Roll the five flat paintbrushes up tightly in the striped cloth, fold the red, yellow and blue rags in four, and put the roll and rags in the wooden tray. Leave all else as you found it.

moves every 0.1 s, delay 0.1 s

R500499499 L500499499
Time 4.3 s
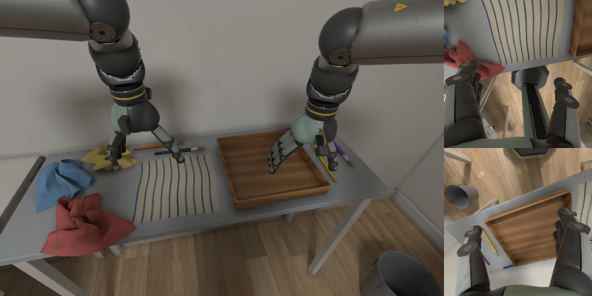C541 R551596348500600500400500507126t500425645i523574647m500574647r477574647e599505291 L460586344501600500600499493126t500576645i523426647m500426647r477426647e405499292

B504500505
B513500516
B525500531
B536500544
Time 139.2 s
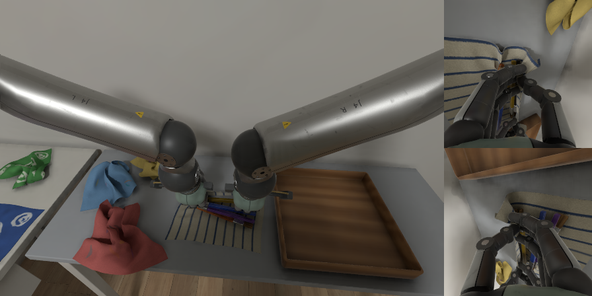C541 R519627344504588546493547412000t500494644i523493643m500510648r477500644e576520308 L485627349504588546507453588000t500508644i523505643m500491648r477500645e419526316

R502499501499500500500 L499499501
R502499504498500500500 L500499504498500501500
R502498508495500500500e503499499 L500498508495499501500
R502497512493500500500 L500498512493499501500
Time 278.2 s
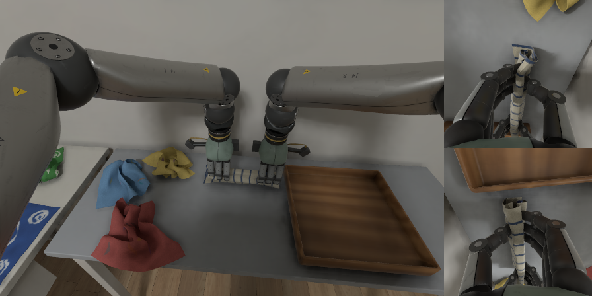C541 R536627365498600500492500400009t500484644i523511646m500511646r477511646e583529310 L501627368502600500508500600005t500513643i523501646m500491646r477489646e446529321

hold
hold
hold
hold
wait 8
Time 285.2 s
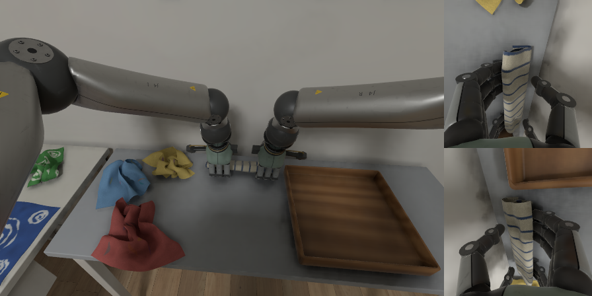C541 R537630380500591541492541409046t500467645i523531647m500531647r477531647e591531308 L502630382507591540506459591045t500532645i523469646m500469647r477469647e438531322

hold
hold
hold
hold
R499496498 L499497498
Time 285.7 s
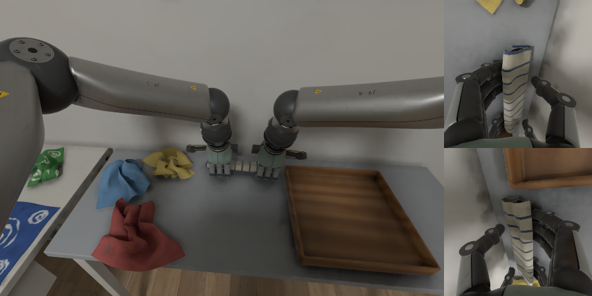C541 R537630380500591541491541409046t500467645i523531647m500531647r477531647e591531308 L502630382506591540505459591045t500532645i523469646m500469647r477469647e439530322

R499493497 L499493497
R500488496 L499488496
R500483494500499500500 L498483495499501500500
R500479492498499500500 L496480493497501500500
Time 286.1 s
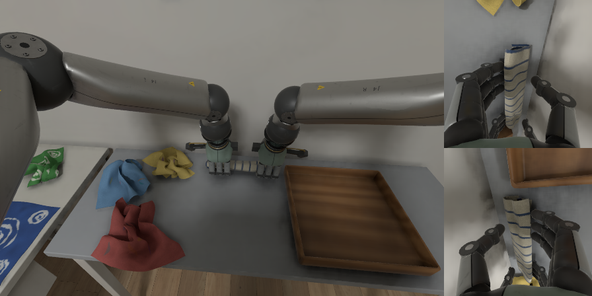C541 R537627378500591541491541409046t500467645i523531647m500531647r477531647e591530308 L502626381506591540506459591045t500532645i523469646m500469647r477469647e438529321

R499478491496500500500e498487496 L495478491496500501500
R499478489494500500500e496486496 L494478489494500501500
R500478488493500500500e497487496 L493479489493500501500
R501480489492500501500e497490497 L492481490493500501500
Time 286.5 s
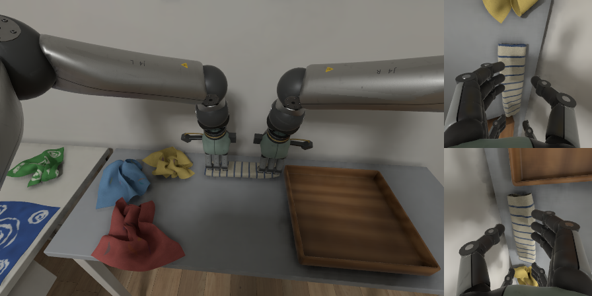C541 R537618375500594535492535407046t500467645i523531647m500531647r477531647e592524305 L500617378506594534507466594045t500532645i523469646m500469647r477469647e435523319

R500483490493500501500 L493483491494500500500
R500487493495499500500 L495489493495500500500
R500492495497500500500 L497493496497500501500
hold
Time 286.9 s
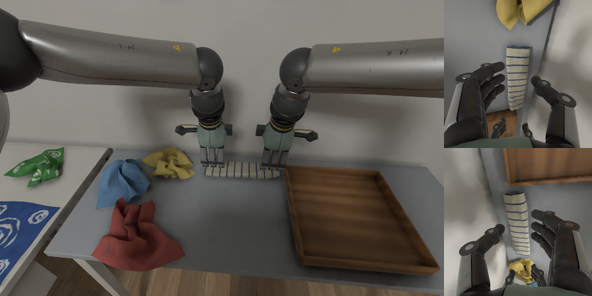C541 R537611371499596527492526404046t500467645i523531647m500531647r477531647e591520304 L497611374506596526507474596045t500532645i523469646m500469647r477469647e433520317

R500499499500500500500
hold
hold
R499501499t500501500i500498500m500498500r500498500 L500501499499500500500t500498500i500501500m500502500r500502500
R499504500499500500500t500505500i500495500m500495500r500495500 L501504499t500495500i500505500m500505500r500505500e506501501
